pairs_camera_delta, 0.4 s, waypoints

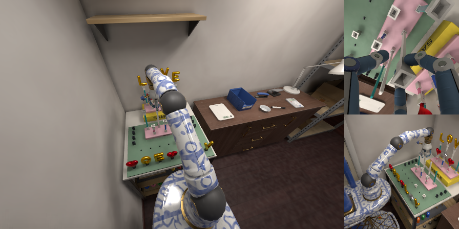R -111 -58 814, 2 73 68, -26 -66 71, 25, tips 0 -31 146, 15 5 142, -14 4 142. Base. Head -14 45. Camera 813, 0 -71 -71

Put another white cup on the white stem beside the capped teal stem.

position x=+0 y=+12 z=+13 rotation rx=-0.4 ry=+0.6 rz=+1.3 grip=-16 thumb thumb_x=+0 thumb_y=+0 thumb_z=+0 index index_x=-14 index_y=-2 index_z=-6 middle middle_x=+14 middle_y=-2 middle_z=-6 | base forward=+0 left=+0 turn_left=+0.0
